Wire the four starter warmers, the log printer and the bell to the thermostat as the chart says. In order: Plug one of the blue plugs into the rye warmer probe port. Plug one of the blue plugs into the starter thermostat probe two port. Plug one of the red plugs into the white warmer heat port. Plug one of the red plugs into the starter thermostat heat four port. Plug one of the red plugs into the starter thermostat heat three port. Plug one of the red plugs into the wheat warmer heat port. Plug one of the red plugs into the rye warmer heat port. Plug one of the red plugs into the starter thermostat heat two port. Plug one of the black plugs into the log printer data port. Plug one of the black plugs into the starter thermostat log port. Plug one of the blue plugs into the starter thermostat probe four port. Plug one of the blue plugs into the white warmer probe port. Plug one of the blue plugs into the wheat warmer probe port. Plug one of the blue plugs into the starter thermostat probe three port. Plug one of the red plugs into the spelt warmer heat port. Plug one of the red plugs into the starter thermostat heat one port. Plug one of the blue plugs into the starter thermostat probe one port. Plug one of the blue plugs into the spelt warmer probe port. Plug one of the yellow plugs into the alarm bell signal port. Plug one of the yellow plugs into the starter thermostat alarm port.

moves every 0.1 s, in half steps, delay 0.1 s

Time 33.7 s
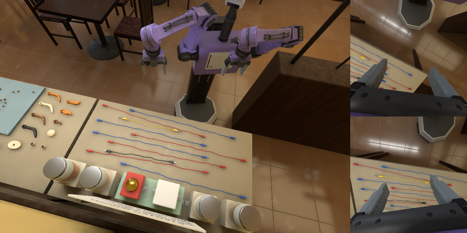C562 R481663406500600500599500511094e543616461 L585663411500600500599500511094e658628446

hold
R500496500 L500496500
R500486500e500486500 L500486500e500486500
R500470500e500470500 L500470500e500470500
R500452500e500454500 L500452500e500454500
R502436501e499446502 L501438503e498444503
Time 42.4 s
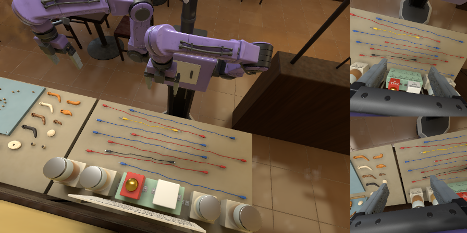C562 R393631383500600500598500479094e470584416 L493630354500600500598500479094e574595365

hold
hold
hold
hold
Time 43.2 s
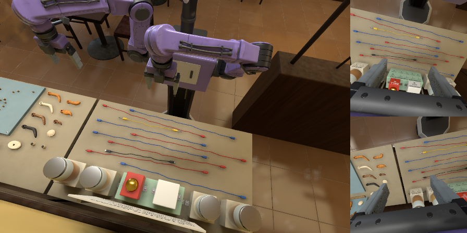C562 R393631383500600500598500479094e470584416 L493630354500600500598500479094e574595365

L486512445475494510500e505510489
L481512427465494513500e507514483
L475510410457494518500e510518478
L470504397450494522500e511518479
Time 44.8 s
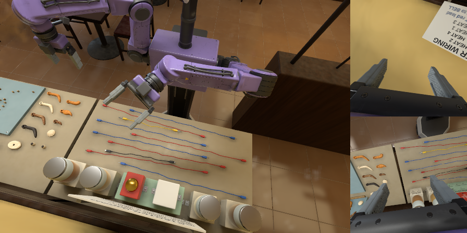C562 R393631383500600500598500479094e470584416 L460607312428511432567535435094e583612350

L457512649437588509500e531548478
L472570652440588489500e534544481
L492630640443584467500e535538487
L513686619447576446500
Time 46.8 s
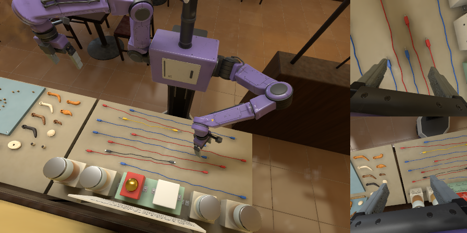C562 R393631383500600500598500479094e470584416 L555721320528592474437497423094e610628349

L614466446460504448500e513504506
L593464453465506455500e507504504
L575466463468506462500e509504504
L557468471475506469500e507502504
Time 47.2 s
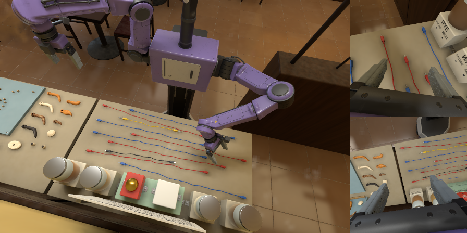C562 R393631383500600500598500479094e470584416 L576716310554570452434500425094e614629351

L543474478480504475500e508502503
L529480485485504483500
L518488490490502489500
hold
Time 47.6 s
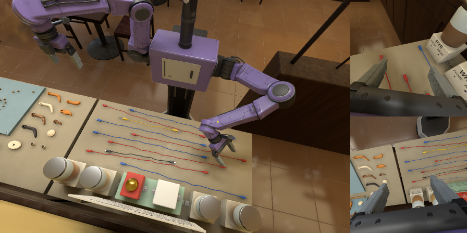C562 R393631383500600500598500479094e470584416 L583712306561556444432500427094e615629351

hold
L500498500
hold
hold
R503506495503492499460 L501500498499498502460
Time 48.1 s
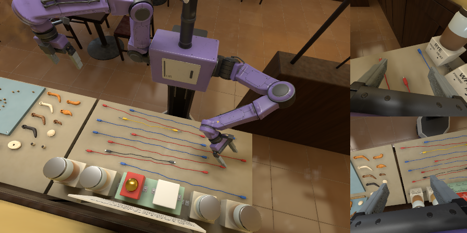C562 R393631383500600500598500479094e470584416 L584711306561555443432500427094e614629351

R507512490507484500460 L502502494499496502460
R515528477513474499460 L503506488499492504460
R521542464516466501467 L506510480501490506463
R531560449517462499500e508510477 L510514473501490506500
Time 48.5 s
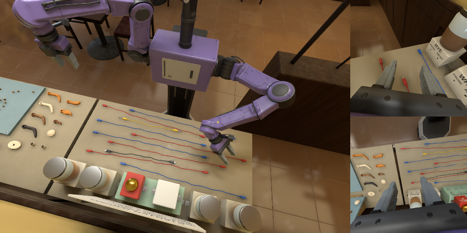C562 R394632382500600503599501485041e470584415 L584711305562555444433499426054e614629351

R538574439516460501500e507508483 L513516465500490507500
R544588429515460503500e498504489 L515520462500490507500
R550596423515458503500e500508481 L515520459500488507500
R553600420514458504500e498508475 L516522458500488507500
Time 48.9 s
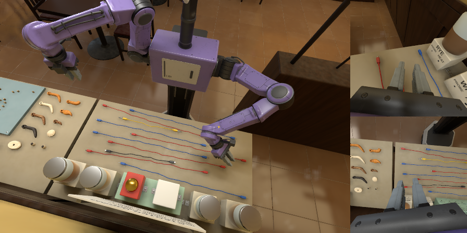C562 R399643373498599513600501507021e471585411 L586714300563557448438497422021e614631350

R554600418514458504500e486506474 L515522455498490506500
R553602415513460506500e477506473 L515522455498490506500
R552602417514460507500e465508470 L517522456498490506500
R554602418513460509500e461514460 L516520458498490506500
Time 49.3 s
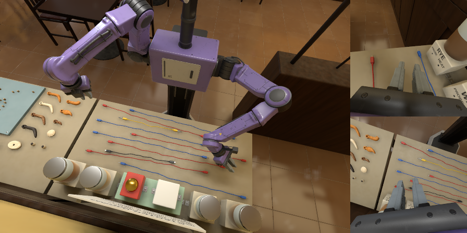C562 R408660360492598520595502530021e469587407 L588717293564559452443495418021e613634349

R554600418513458509500e462520452 L517520456500490507500
R554602418512458510500e469528441 L517522456500490507500
R554602418511458512500e474538433 L518522454498488506500
R554604418513458513500e479548426 L517524456498488506500
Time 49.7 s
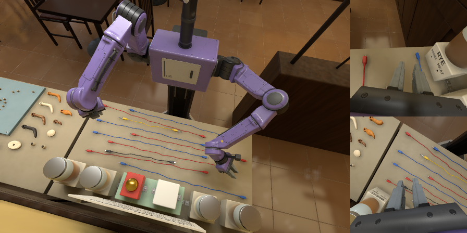C562 R416676347482595525586503551021e463590400 L591721286565562456449493414021e612637347

R554602418513460516500e487558422 L517524456497488508500
R551604419512460518500e490568420 L516524458497490508500
R551604421514460519500e496578418 L514522457497490508500
R551606421513458520500e495586420 L516524458498490506500
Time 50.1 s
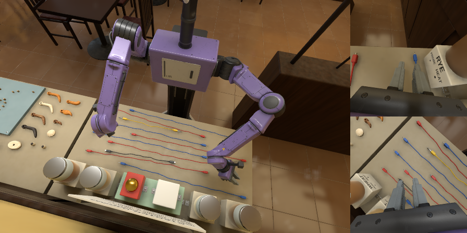C562 R425693333468591527572504570021e461598387 L593725279566564460455490411021e609640345

R551606421512458522500e494596422 L516524458498490506500
R550606423511458524500e493606426 L516526458498488506500
R548606424510458525500e504618431 L515528459497488508500
R545604427509458527500e511624440 L514528461496488507500
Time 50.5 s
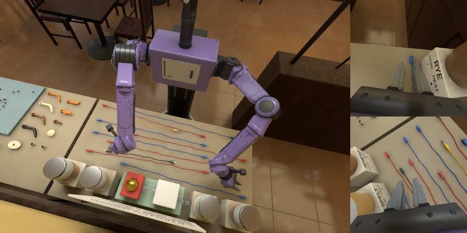C562 R434712319450583525550505586021e459618372 L596729271566566464462488408021e605646342

R542600432507460526500e510626452 L513528465496490507500
R538590441504466524500e506622461 L510526471497490505500
R530580450501472520500e510612473 L510524478498490506500
R521566461500482514500e514598483 L505522484498488506500
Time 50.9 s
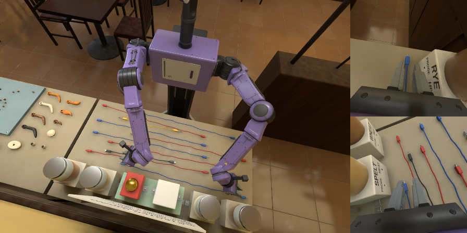C562 R441726310437575517532506594021e460633365 L598734266566567467468485407021e602649341

R515554469e515586488 L504520491497488505500
R510538480e507564493 L501514496497490505500
R505526489499498504500e502546497 L499510497
R501514496e495526497
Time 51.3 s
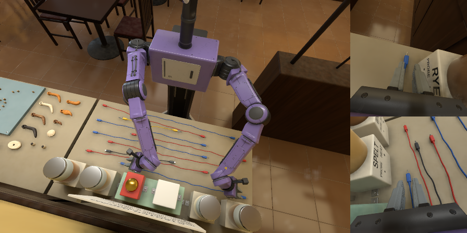C562 R444736304431571513525507597021e462648363 L599737263566569470474483405021e599653340

Re498512499
hold
hold
hold
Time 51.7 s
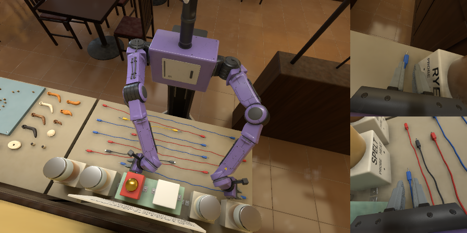C562 R444738304430571512524507597021e462652363 L599738263566569470475483405021e599653340

hold
R481510504500498500500 L518508498
R461520508500496500500 L538518494
R450532510 L549530491
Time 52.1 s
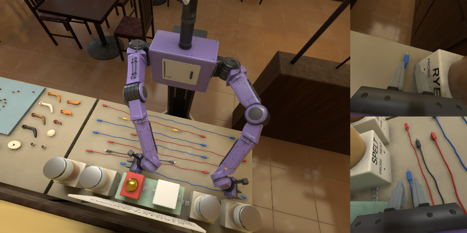C562 R444738303430570512524507597021e462651363 L599738263566569470475483405021e599654340

R456536509500496500500 L544534491501500503500
R470534506 L530534494
R481528504 L519526496
R491518503 L508516498500500500500
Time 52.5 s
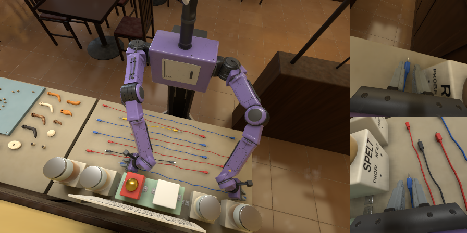C562 R437743305430570511522507597021e458652363 L606743262565570471476483405021e600657340

hold
L500502500
R500500500500500500479 L500500500500500500479
hold
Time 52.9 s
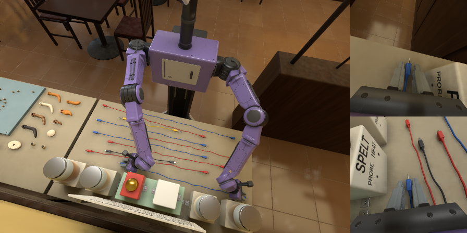C562 R435745305430570510522507597021e458654363 L607745261565570471476483405021e600658340

hold
R500500500 L500502500
hold
hold
R508486498 L493488503
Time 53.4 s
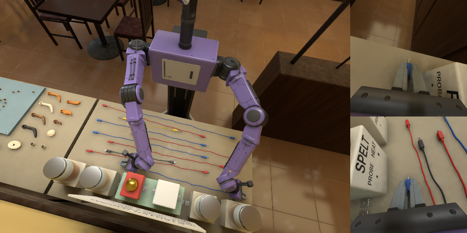C562 R436745305430570510521507597012e458654363 L607745262565570471476483405012e600658340

R517472497500498500500 L486476503500502500500
R529458495500490500500 L485472505500510500500e522476507
R538452494500478500500 L487476506501522498500e532476509
R553450492500466500500 L493482507504534498500
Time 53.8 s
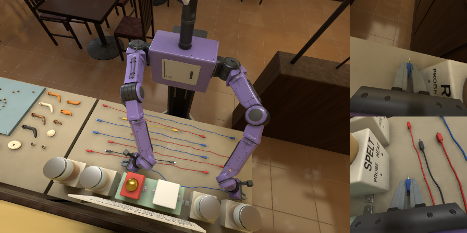C562 R438741305429570509519507598012e459651363 L605742262564570469473483405012e601656341

R568450487503458499500e511438509 L494484506504542498500
R579454485503454499500e508446510 L495486504504546498500
R583456483503452499500e503454509 L492488505504548498500
R585460484503450499500e499460509 L492488505505550496500
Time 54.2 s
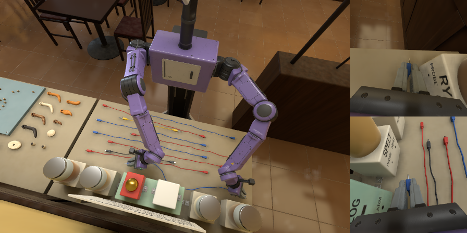C562 R449733303429570493496506600012e461641364 L605739263557570457452485413012e608651343

R586462485502450501500e500466507 L492486505505550496500
R586466485502450501500e505470508 L492488505505550496500
R588468483502450501500e513470509 L492488505504548498500
R589472484502450501500e517472511 L492488505504548498500
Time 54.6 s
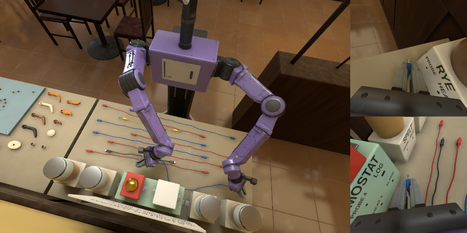C562 R463727300434570475469505595012e461635365 L603737263545570445430489430012e616648348

R591474485502450501500e506482506 L490488505502550497500
R588476486502450501500e495490504 L491488503503550495500
R589476484502450501500e492494502 L490490505502550494500
R588480483502450501500 L489490502502550494500
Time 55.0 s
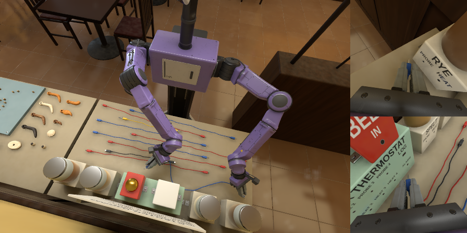C562 R477723297442570458444503583012e463631367 L602735264530571436413492451012e624647354

R589482481502450501500 L490492501502550494500
R588484479502450501500 L491496499501550496500
R587488473502450501500 L491498496501548496500
R578494468500450500500e502510497 L493500496501548496500e521502523
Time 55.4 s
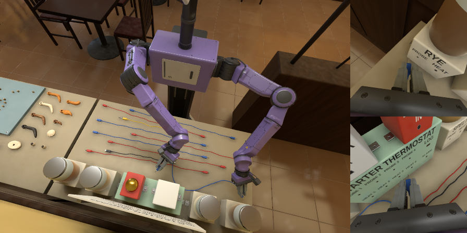C562 R491720294455571445423502564012e464630367 L600734264513570430403495477012e629646359

R567500463500450500500e493518493 L494500491502548494500
R546506459500450500500 L498504492502550494500
R526510460502452501500 L501502491501548496500
R510512466500458500500 L502502494498542496500
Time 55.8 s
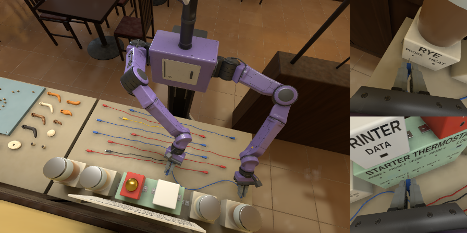C562 R502720288472571435409501541012e464632366 L599735263496571430400498504012e632645361

R501510477500466500500 L503500495498534496500
R496506488500478500500
L501498498
hold
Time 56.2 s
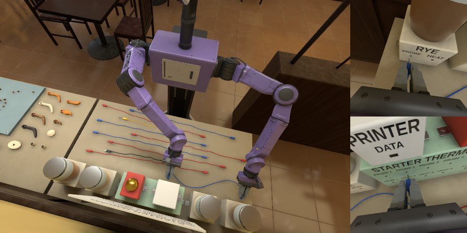C562 R503722285484571431403500523012e459633366 L600735262485570431402500522012e631643361

R500500500
hold
hold
R501500496 L497500498502502501500
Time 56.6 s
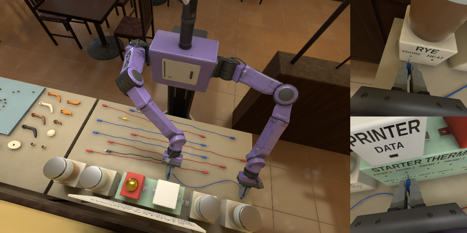C562 R503722284484571431403500523012e459633366 L600735262485570431402500522012e631643361

R500502493497498501500 L494502494
R500502488 L493500488
R499502487 L494500487
R497500486 L495500485
